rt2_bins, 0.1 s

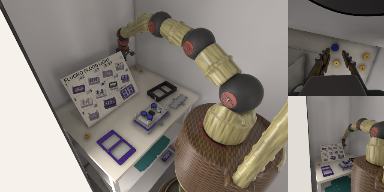R 744 -462 68, 12 -1 -99, -9 -100 0, 45. Base. Camera 166 514 775, 29 -70 -66, -93 -38 0

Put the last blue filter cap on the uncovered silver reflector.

0 130 128 123 128 128 128 167 128 128 128
